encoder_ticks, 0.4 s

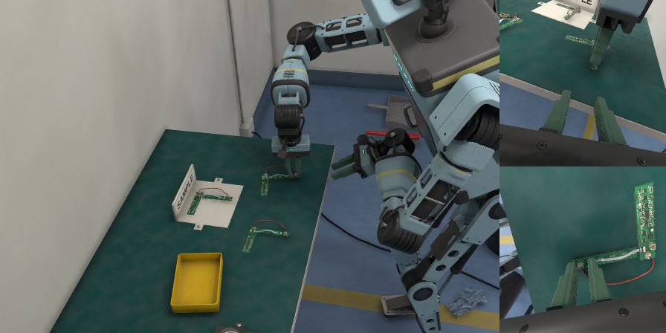R joints 94 27 -97 101 -104 79 -4, 433 -90 31, -5 2 -100, 98 -18 -5, 16. L joints 51 10 -99 119 -32 -102 -97, 310 -50 42, 85 -16 -50, -18 -98 0, 34. Torso joints 457. Base. Camera 605 1305 1289, -2 -75 -66, -99 10 -8
3121,2356,945,3192,867,2945,2001,16,2626,2157,917,3403,1679,885,940,34,457,0,0,2048

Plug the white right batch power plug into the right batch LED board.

3117,2357,945,3184,863,2937,1993,16,2625,2157,917,3403,1679,885,940,34,457,0,0,2048
